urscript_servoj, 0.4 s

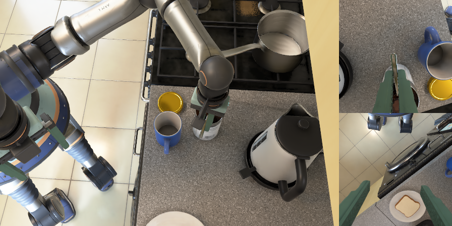R joints 156 -12 -123 52 -14 104 -127, 342 63 364, 0 0 -100, 0 100 0, 80. L joints -38 117 44 89 114 -90 137, 436 408 151, 4 -7 -100, -87 -49 0, 7. Torso joints 332. Camera 635 120 944, -33 28 -90, 66 75 -1
servoj([2.7210, -0.2172, -2.1427, 0.9049, -0.2474, 1.8180, -2.2088]) # right
rq_move(0) # right
servoj([-0.6581, 2.0385, 0.7687, 1.5473, 1.9869, -1.5721, 2.3869]) # left
rq_move(233) # left
set_torso([0.332])

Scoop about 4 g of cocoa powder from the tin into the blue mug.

servoj([2.7199, -0.2181, -2.1426, 0.9029, -0.2472, 1.8188, -2.2088]) # right
servoj([-0.6747, 2.2132, 0.7593, 1.4773, 1.9974, -1.6597, 2.4281]) # left
rq_move(238) # left
